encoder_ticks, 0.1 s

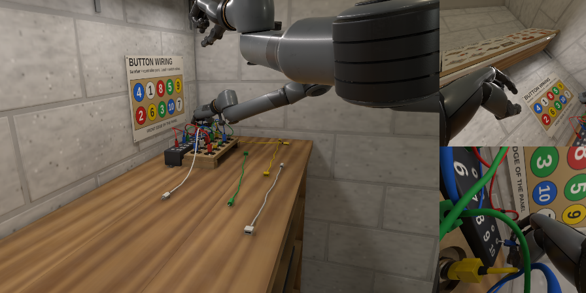R joints 53 27 -48 28 -7 -24 32, 831 -374 943, 35 -59 -73, 93 30 21, 0, tips 17 34 107, 25 56 109, 6 45 63, -14 43 56. L joints 16 78 -20 137 -4 -25 82, 543 121 1289, 70 -42 -58, -49 30 -82, 12, tips 16 -27 124, 25 -66 125, 6 -44 75, -13 -40 67. Torso joints 743. Base. Camera 152 840 1226, 42 -87 -27, -90 -43 -2
2653,2352,1501,2367,1964,1774,2417,0,17,34,107,25,56,109,6,45,63,-14,43,56,2227,2940,1825,3612,2000,1769,2982,12,16,-27,124,25,-66,125,6,-44,75,-13,-40,67,743,0,0,2048

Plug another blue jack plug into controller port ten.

2666,2337,1495,2324,1955,1797,2431,0,19,41,104,24,50,106,6,45,63,-13,43,56,2226,2940,1825,3613,2000,1769,2982,12,16,-27,124,26,-66,125,6,-44,76,-13,-41,67,743,0,0,2048
